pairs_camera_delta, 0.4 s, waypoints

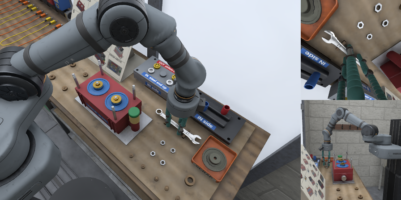R 100 100 767, -2 59 81, -67 60 -45, 44. Base. Camera 1560, 2 -59 -81

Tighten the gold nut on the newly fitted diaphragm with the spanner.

grip=-44 | base forward=+0 left=+0 turn_left=+0.0
